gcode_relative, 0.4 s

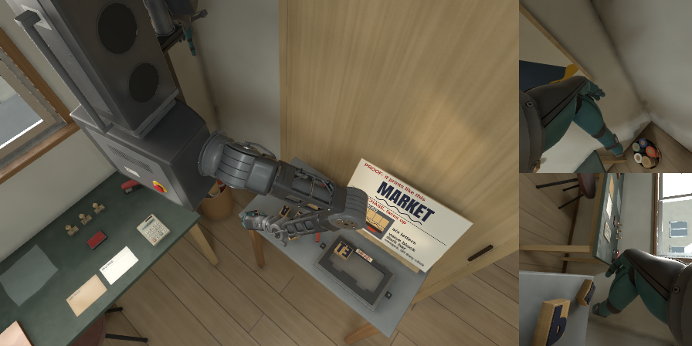R 136 -177 64, 58 47 -66, -63 78 0, 43, tips 15 7 124, 15 86 126, 6 44 74, -10 40 66. L 496 301 526, 1 -1 -100, -49 -87 0, 96, tips 15 12 123, 21 -106 124, 4 -106 125, -13 -107 122. Base. Camera -300 -553 1300, 44 32 -84, 50 -86 -6

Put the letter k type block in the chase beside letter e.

T1 G91 G1 X0.4 Y1.4 Z-0.8 A0.1 B-0.3 C0.4 S42.8
